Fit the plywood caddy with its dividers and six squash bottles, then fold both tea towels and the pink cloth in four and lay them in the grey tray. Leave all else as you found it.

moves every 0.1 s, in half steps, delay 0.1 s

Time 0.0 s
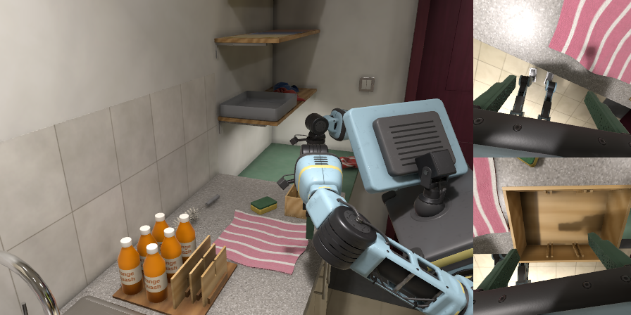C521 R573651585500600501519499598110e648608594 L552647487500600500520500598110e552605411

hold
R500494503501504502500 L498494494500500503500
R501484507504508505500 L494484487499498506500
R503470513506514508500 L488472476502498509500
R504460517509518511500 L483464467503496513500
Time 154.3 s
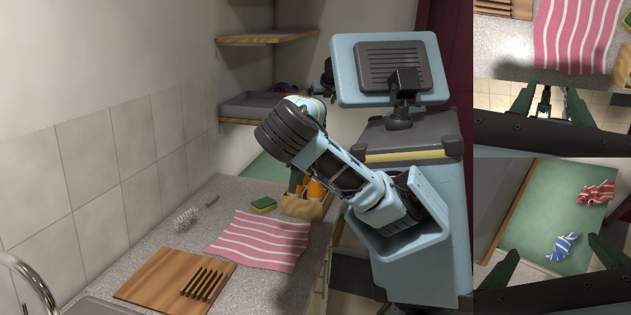C521 R587595659490579561599500517110e667561615 L541622496488599507548500588049e525553419

B498508508
hold
hold
hold
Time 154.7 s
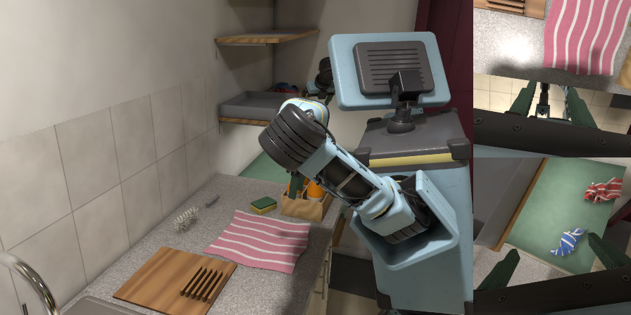C521 R583595656489579561598500519110e665561613 L541622491487599506546500589049e525553415

hold
hold
R501500494 L499504498500494500500
R502500490500500500493 L497510500500486500500
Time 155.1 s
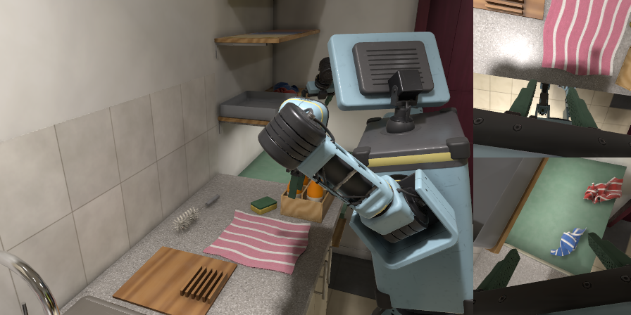C521 R583595656488579561598500519110e665561613 L541622492487599506545500589049e525553416

R503500485 L497518500500480497500
R502500480500500500493 L496522498500476497500
R504500476 L495524497500472497500
R505498475500500500494 L493524495500468497497
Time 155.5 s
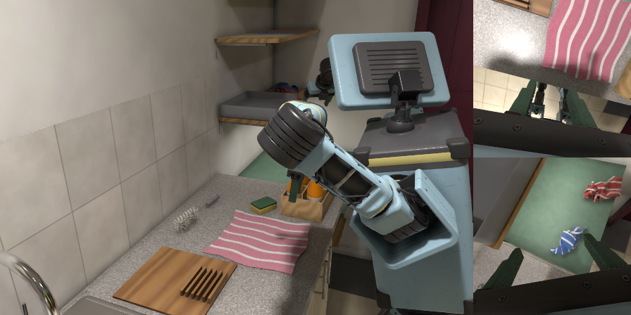C521 R584595652488579561598500519097e666561613 L540626491488599504531500595049e524553417

R504500473 L493524498500466497500e501496507
R503500475500500500495 L493524498502468499500e502496509
R503500475 L493524498502468499500e501498507
R503498475500500500494 L495526497500468497500e498500510
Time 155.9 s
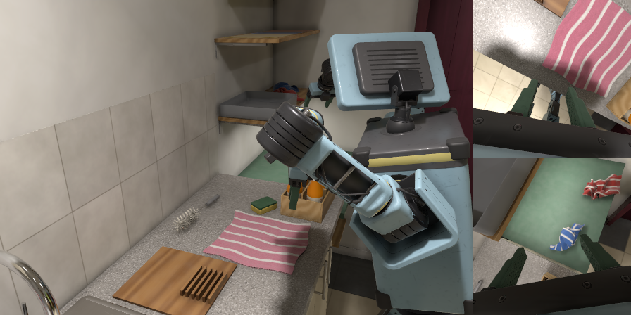C521 R584595647488579561598500519086e668560612 L539631491489599502507499600046e524553419

R504500473 L495526497500468497500e498500510
R505498475500500500495 L493524498500468497497
R505502475 L495528497500468497500
R503498475500500500494 L494524499500468497496
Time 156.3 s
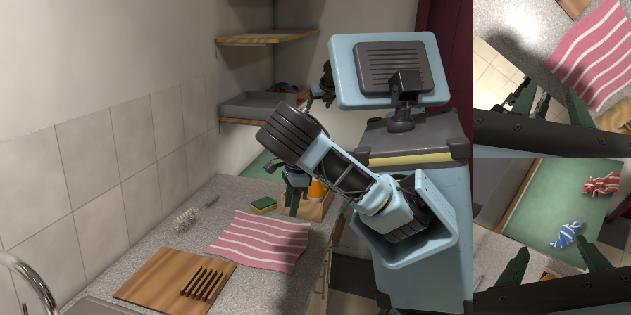C521 R585595641489579561598500519075e668559611 L537637490491600499482499598046e523553421

R503500475 L496526498500468497500
R504500476500500500494 L495526497500468497500
R505500475 L495526497500468497500
R504500473498500501495 L493526498502468499500e483522501
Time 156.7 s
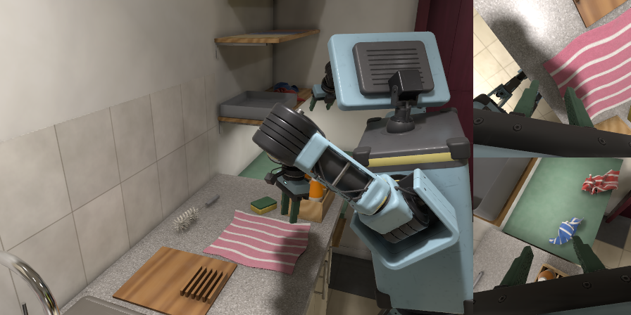C521 R586595636488578561598500519063e669558609 L536642490494600497459500591042e522555423

R503500475 L495528497502468499500
R503500475499500498494 L496532498502468496497
R504500473 L499540498502468496500
R503500475500500500495 L500544500502468499500
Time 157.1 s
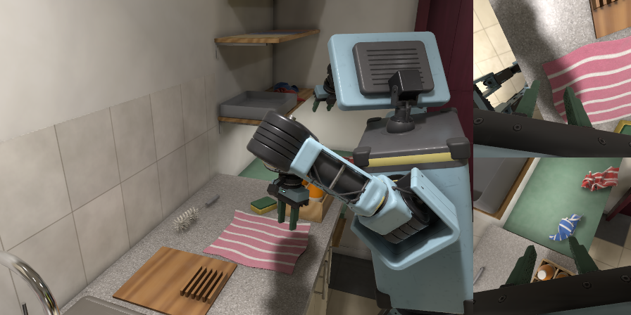C521 R587595630489579560598500519052e669556608 L535649489497600497438500579039e519559424

R504498476 L502546499502468499500
R505500475500500500494 L502548499504468499500
R504500473 L502550499504468499500
R503500475500500500496 L500548500503468497497
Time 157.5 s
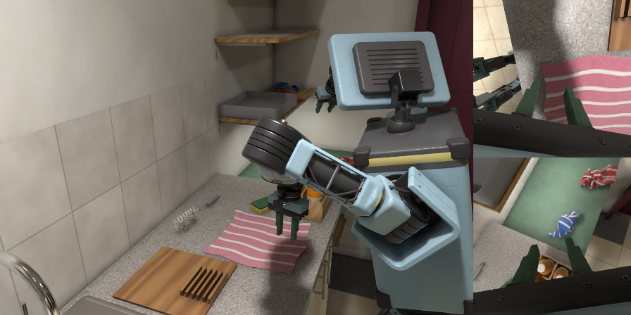C521 R588595625488579561598500519041e670554606 L536659489498600498421499561039e516563428

R502500477 L500542500502472499500e477540503
R503500482 L500534500502476499500e476548496
R503500487 L500526500502482499500e483534495
R502498490 L500516500502488499500
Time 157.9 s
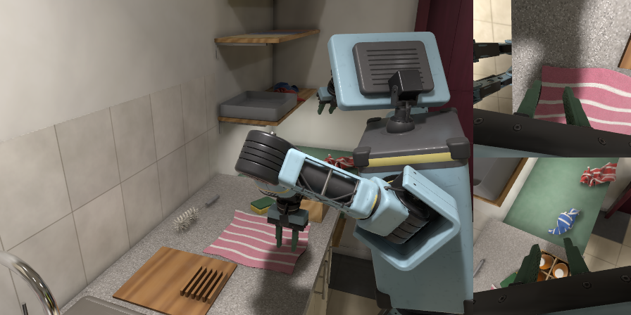C521 R588595620488579561598500519037e670553605 L536668489500600499410500544036e512571429

L501508502
hold
L500500500
hold
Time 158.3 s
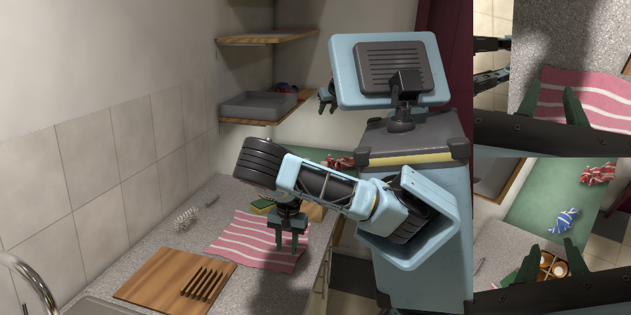C521 R589595619488579561598500519037e670553605 L536669489500600500409500541036e511572429

hold
hold
hold
L500500503
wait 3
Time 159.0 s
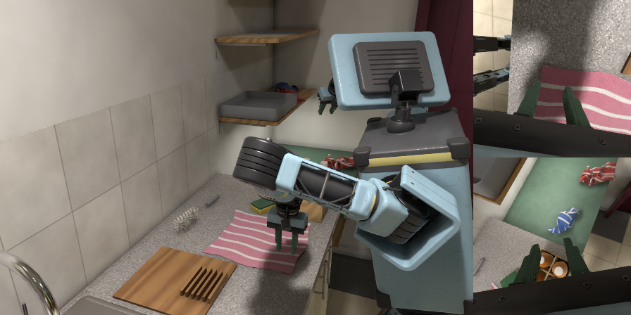C521 R589595619488579561598500519037e670553605 L536669489500600500409500541036e511572429

hold
R501500502498502501500
R503502503497502503500
R505502506497504505500
R506502511495506507500
R507504512492506509500e518516503
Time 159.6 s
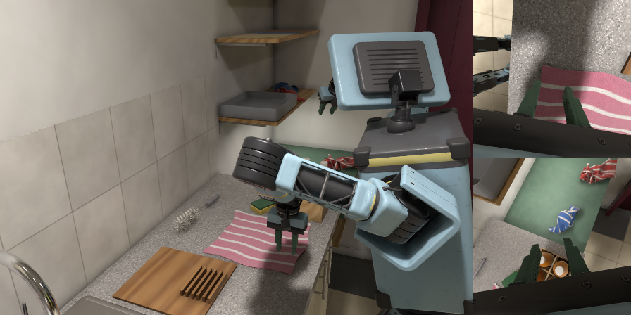C521 R589595620488580559599503516037e671555606 L536669489500600500409500541036e511572429

R509506514492506512500e524520504
R511508514490508513500e525526505
R510508515487510516500e526532510
R508512516485510517500e523538512
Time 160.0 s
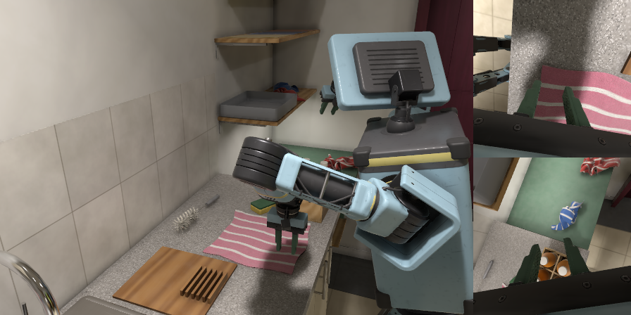C521 R591597623483582554599513510037e677561607 L536669489500600500409500541036e511572429

R508512516484510518500e524542514
R504516515482510520500e523546515
R500518513481508521500e520548515
R494522512480508519500e517552517
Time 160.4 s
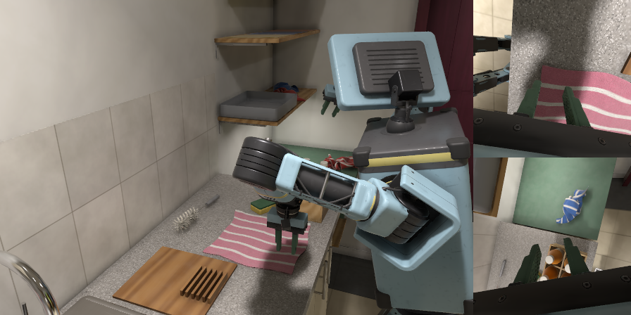C521 R593600627475586545596528501037e682571610 L536669489500600500409500541036e511572429

R490522510478508520500e511554520
R484522505478506520500e505558522
R477520501479504522500e501558523
R469524497478502520500e492560525
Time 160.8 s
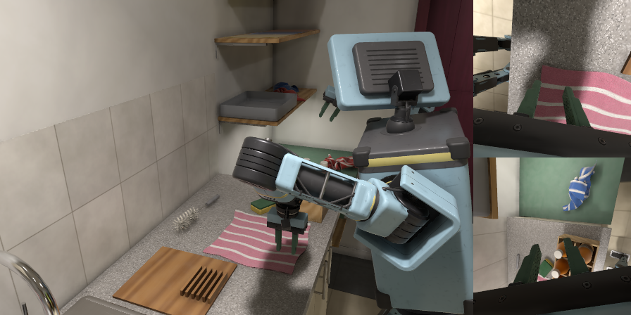C521 R590604628463587532590542490037e683583615 L536669489500600500409500541036e511572429

R464518493476500522500e485554523
R456518487477498519500e479554525
R449512482478496518500e470552527
R444510476480494516500e465546526
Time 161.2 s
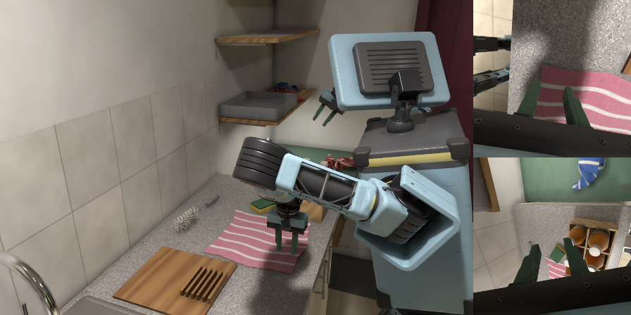C521 R581608626449584517583553482037e678595620 L536669489500600500409500541036e511572429

R440504471480494516500e456538525
R439500467481492515500e453530525
R437498461484490513500e446524523
R438494455489488509500e441516522
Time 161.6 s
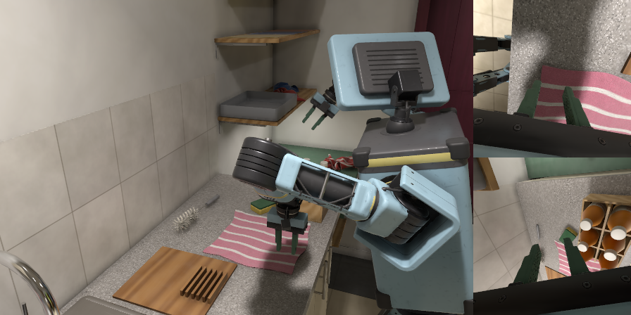C521 R569609620439579502577560479037e668602626 L536669489500600500409500541036e511572429

R438496452492484506500e437506521
R441500450497482500500e434498517
R443504443503478495500e427490515
R449502444512474493500e428476510 L498496501501500502500
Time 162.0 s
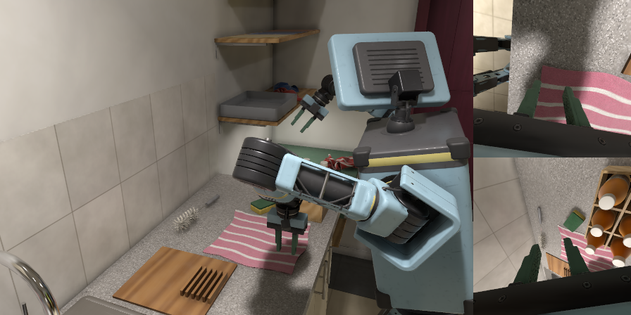C521 R556609610438578491578560485037e653602630 L536669489500600500409501541036e511572429

R457514447517472486500e427472505
R467520450522470482500e424474502
R475520456529470482500e431466497
R481522464532472479500e438460494
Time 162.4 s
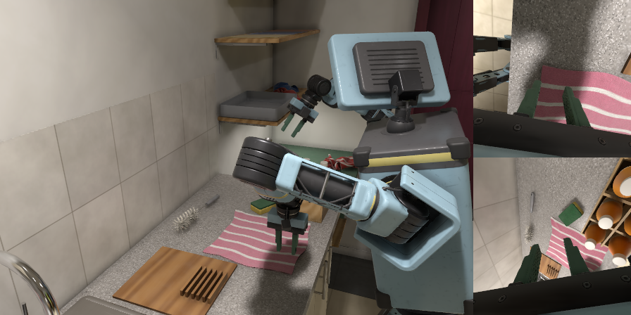C521 R547612599449586491585552511037e638595630 L536669490500600500409500541036e511572429

R486516470532472479500e441456488 L500498500
R491514479532474479500e446456485
R494514487532476479500e453458484
R496510493530480480500e458460483
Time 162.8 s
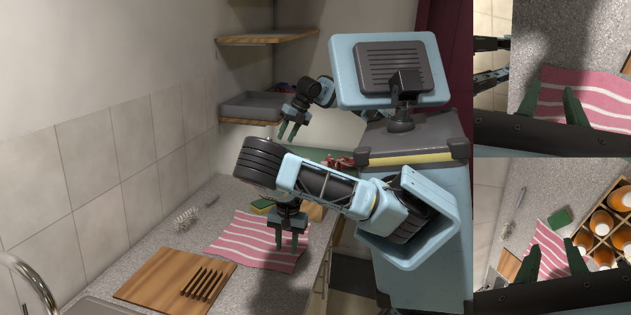C521 R544616593464593504587532538037e626586627 L536669489500600500409500541036e511572429

R498504494527482483500e465462482
R500500497524486485500
R502498499523488487500e476468483
R501502502518490488500
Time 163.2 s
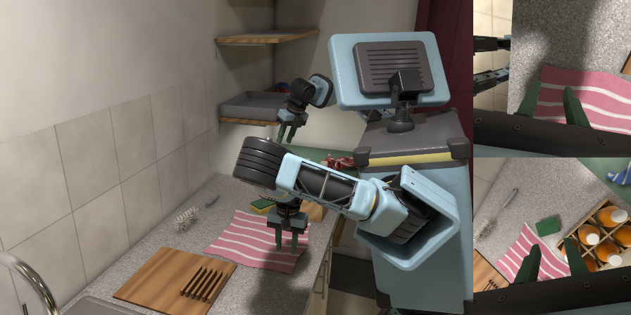C521 R544616592475595519584512553037e619579624 L536669489500600500409500541036e512572429

R501498504515494490500e488476489
R501498504511496494500
R501498502507496496500
hold
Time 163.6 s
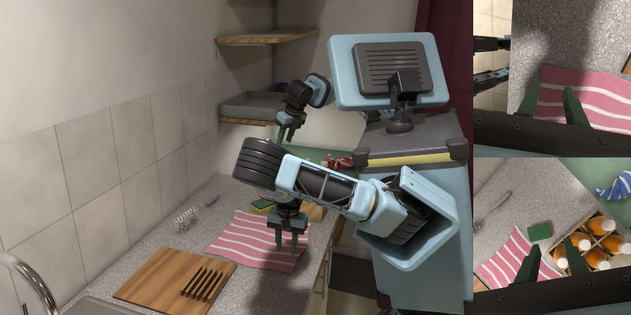C521 R544616593480594527581501558037e617575622 L536669489500600500409500541036e511572429

hold
hold
hold
R505506483499506498500
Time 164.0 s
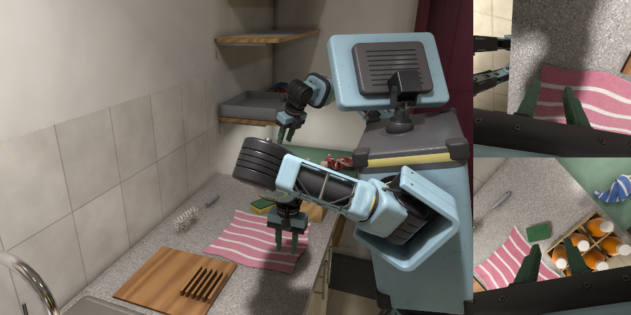C521 R544616593480594528581500559037e617575622 L536669489500600500409500541036e511572429

R508512465496510498500
R510518446493514498500
R513524430493518498500e466486481
R515528421492522496500e459482474
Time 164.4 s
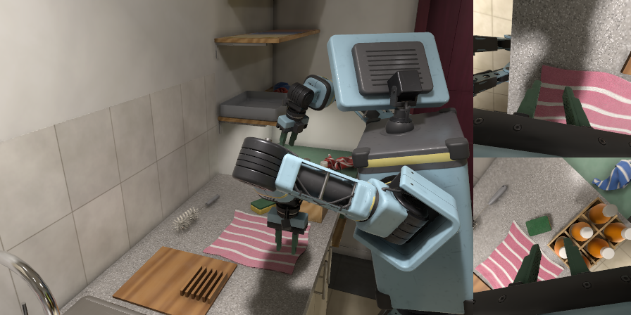C521 R546620582484595526587501550037e611574619 L536669490500600500409500541036e511572429

R516528415491524495500
R517532414491524495500
R519530412490524498500
R519530412489524496500
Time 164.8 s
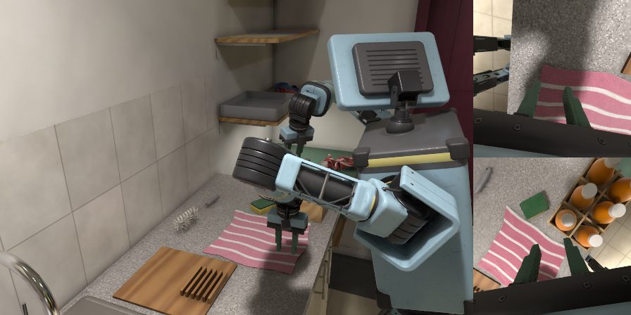C521 R550626564491597522594501533037e601571613 L536669489500600500409500541036e511572429

R519532415491524495500
R518548431492520496500
R520564448493514498500e465514479
R521578472e474524490
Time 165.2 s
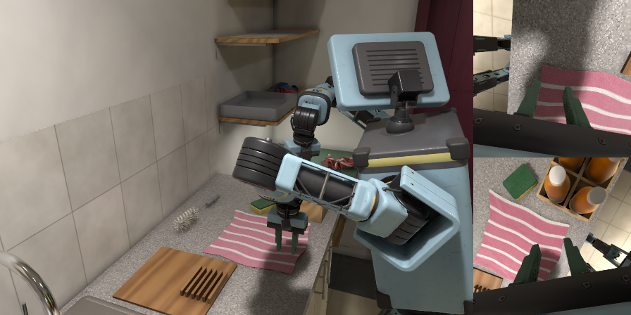C521 R554637549497598518598500519037e591572606 L536669489500600500409500541036e511572429

R520584489e480534501
R519592498e481542505
R517586499e483544504
R516576500e484542503
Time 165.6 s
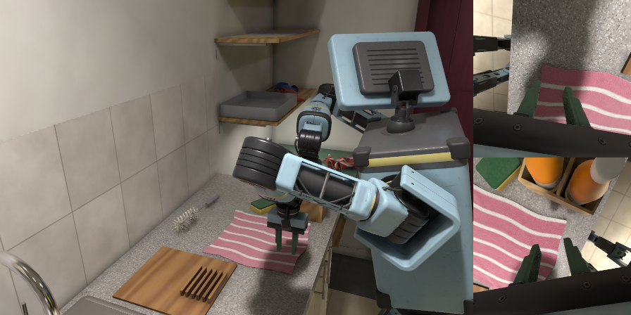C521 R558655547497599517598500518037e586580606 L536669490500600500409500541036e511572429

R514564499
R512548498
R507530499
R503516500
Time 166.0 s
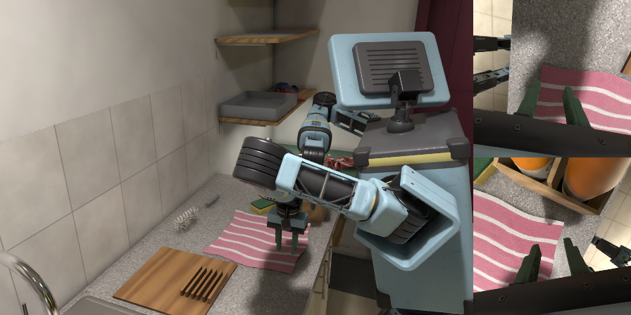C521 R560666547497599517598500519037e584587606 L536669490500600500409500541036e511572429

hold
hold
hold
R498508501 L500508500
R498516504 L500516500
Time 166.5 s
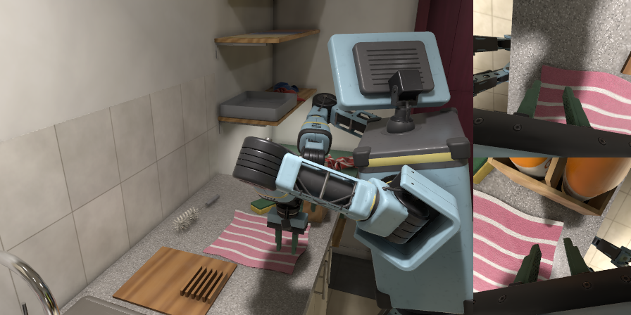C521 R560667547497599517598500519037e584588606 L536670489500600500409500541036e511572429

R497526505 L500522500
R497532505 L501528502e488526504
R497536505 L501534502e484542503
R497538505 L500536500e485540504
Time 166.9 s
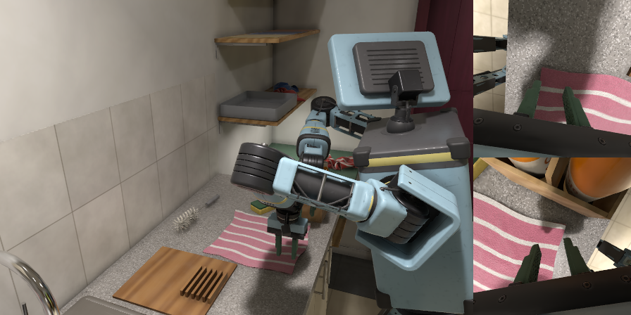C521 R559674548497599517598500519037e583592607 L536676490500600500409500541036e509578431

R497540505 L500536500e490532510
R500542503 L502536499e490538503
R498534501 L500532500e490542498
R500530500 L500528500e492538499
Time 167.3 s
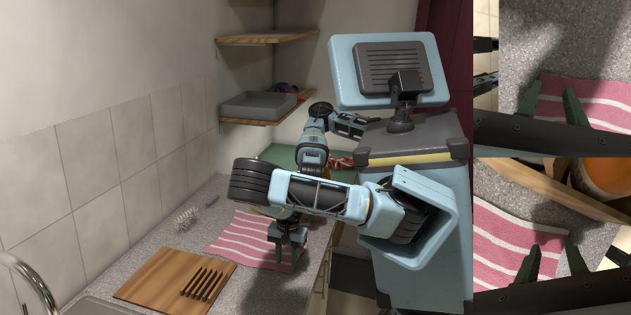C521 R559682549497599517598500519037e581597606 L536683490500600500409500541036e507586431

R500522500 L500520500e494524499
R502516499 L500512500
R500506500500500500497 L500506500
R500504500500502500496
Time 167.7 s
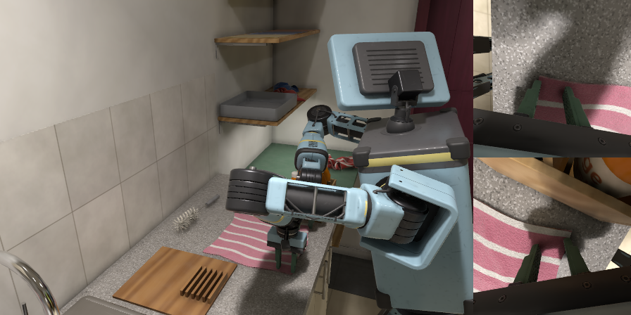C521 R559685549497599517598500519034e581599606 L536686490500600500409500541036e506590431

hold
R500502500500500500503
hold
hold
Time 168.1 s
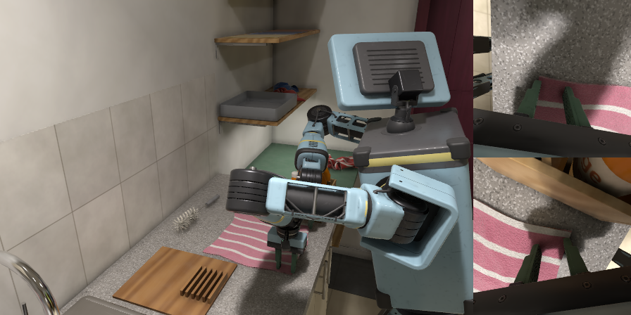C521 R559685549497599517598500518036e581599606 L536686490500600500409500541036e506590431

hold
R498502501500500500493 L500504500500500500493
R497504500500500500490 L497504500498500501490
R496504498 L496504501
R497502500500500500494 L496504501499500498495
